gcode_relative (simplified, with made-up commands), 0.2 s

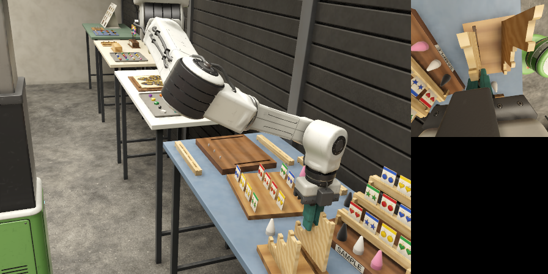R 612 -382 115, 0 -1 -100, -99 12 0, 8. Base. Camera 50 -1043 671, 35 86 -38, 93 -36 5

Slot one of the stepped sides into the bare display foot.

G91 G1 X5.0 Y37.3 Z18.3 A-0.6 B-0.2 C6.7 S0.0
